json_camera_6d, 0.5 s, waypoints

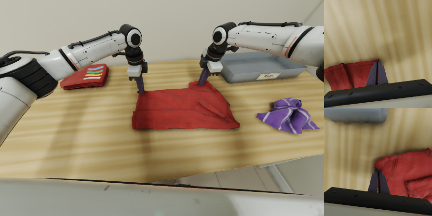R 218 -142 620, -1 46 89, 10 88 -46, 4. L -107 -91 585, 0 60 80, 4 -80 60, 4. Base. Head 3 53. Camera 436, 0 -61 -80
{"right": {"position": [0.218, -0.142, 0.620], "rotation": [0.995, -0.083, 0.055, 0.099, 0.881, -0.462], "gripper": 0.004}, "left": {"position": [-0.107, -0.091, 0.585], "rotation": [-0.999, -0.028, 0.026, 0.038, -0.796, 0.604], "gripper": 0.004}, "base": [0.000, 0.000, 0.000], "head": [0.052, 0.921]}

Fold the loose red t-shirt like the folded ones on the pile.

{"right": {"position": [0.218, -0.142, 0.620], "rotation": [0.995, -0.083, 0.055, 0.099, 0.882, -0.461], "gripper": 0.001}, "left": {"position": [-0.107, -0.086, 0.597], "rotation": [-0.999, -0.028, 0.026, 0.038, -0.796, 0.603], "gripper": 0.013}, "base": [0.000, 0.000, 0.000], "head": [0.053, 0.919]}
